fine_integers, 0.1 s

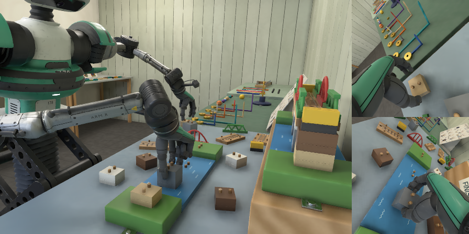R 526 -60 54, 1 0 -100, 1 100 0, 40, tips 15 19 124, 24 74 126, 6 74 125, -10 43 56, -22 42 51. L 347 524 49, 0 0 -100, -17 -99 0, 62, tips 15 -8 124, 24 -85 125, 6 -85 125, -10 -40 66, -21 -39 59. Base. Camera 770 -601 331, -38 89 -23, 92 40 2
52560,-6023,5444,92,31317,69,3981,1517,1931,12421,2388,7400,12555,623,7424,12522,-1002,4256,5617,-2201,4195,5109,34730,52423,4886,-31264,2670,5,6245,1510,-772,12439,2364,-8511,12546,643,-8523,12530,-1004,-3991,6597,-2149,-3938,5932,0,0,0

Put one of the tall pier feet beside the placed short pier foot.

52606,-6010,5493,100,31323,65,4110,1518,1829,12424,2401,7500,12556,622,7530,12526,-1003,4152,5617,-2166,4195,5097,34713,52203,2792,-31266,2656,17,5379,1522,-1364,12439,2364,-8192,12546,643,-8201,12530,-1006,-3997,6583,-2137,-3939,5945,5,6,1
